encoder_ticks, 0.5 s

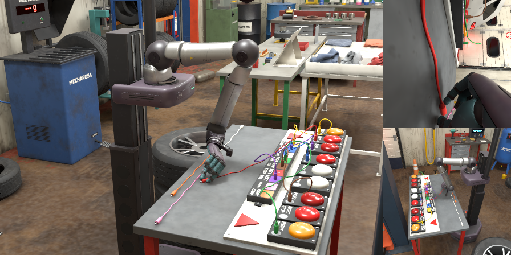R joints 2 85 8 117 70 -79 -37, 308 -162 13, -35 -69 -64, 82 -55 14, 11, tips 13 28 124, 15 66 126, 6 44 74, -10 40 66, -21 39 60. Torso joints 878. Base. Camera 877 -1640 764, -37 87 -33, 92 38 -2
2074,3018,2138,3377,2844,1148,1622,11,13,28,124,15,66,126,6,44,74,-10,40,66,-21,39,60,878,0,0,2048

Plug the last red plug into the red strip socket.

2074,3031,2135,3365,2840,1151,1624,4,15,33,125,15,60,126,6,44,74,-10,40,65,-21,39,60,878,0,0,2048
